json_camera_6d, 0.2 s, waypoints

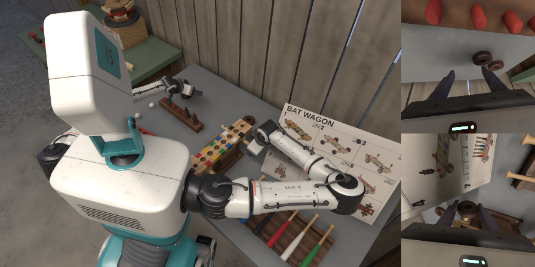R 231 63 1130, 2 28 96, -66 72 -20, 60. L -39 -228 1428, 41 -3 91, -86 -33 38, 83. Base. Camera 987, -9 -64 -76
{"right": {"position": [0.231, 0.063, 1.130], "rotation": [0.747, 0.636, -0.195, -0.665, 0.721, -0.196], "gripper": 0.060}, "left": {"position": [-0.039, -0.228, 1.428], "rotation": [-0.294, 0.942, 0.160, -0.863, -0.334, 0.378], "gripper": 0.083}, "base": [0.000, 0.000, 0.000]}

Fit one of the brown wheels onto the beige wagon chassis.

{"right": {"position": [0.220, 0.054, 1.139], "rotation": [0.747, 0.636, -0.195, -0.665, 0.721, -0.197], "gripper": 0.050}, "left": {"position": [-0.040, -0.228, 1.428], "rotation": [-0.294, 0.942, 0.160, -0.863, -0.334, 0.378], "gripper": 0.083}, "base": [0.000, 0.000, 0.000]}
